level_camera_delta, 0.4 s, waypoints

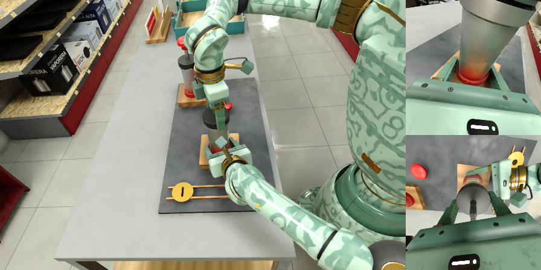R -21 450 481, 1 100 0, 29 0 -96, 70. L -21 577 482, -27 36 89, 96 0 29, 70. Base. Camera 1383, -9 73 67, 99 12 0

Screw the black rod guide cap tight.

R500500500502603500488 L500503500499500500489 B500500500
